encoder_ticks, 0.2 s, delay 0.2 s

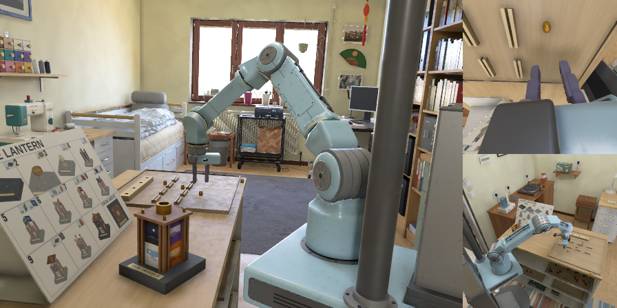R joints 36 48 34 94 -50 56 44, 598 -146 78, 1 -2 -100, -73 -68 0, 28. Torso joints 563. Base. Camera -179 821 413, 54 -82 -19, -83 -56 4
2461,2596,2432,3117,1481,2686,2552,28,563,0,0,2048

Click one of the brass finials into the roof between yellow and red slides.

2469,2656,2415,3034,1480,2714,2487,28,563,0,0,2048
